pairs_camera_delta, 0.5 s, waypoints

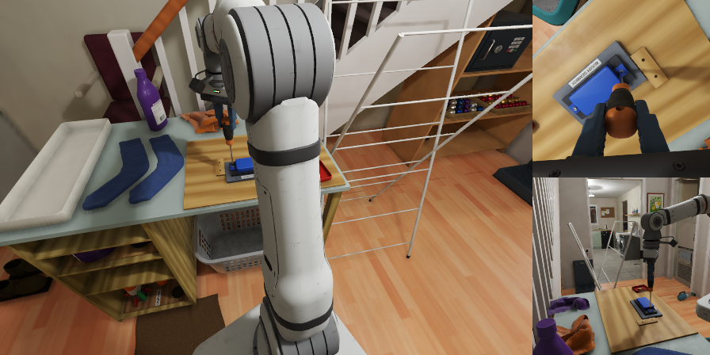R -112 -153 680, 1 71 70, -92 -26 28, 27. Camera 567, 0 -71 -70

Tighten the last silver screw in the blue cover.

position x=+1 y=+2 z=+3 rotation rx=+0.2 ry=+42.7 rz=+41.6 grip=-9
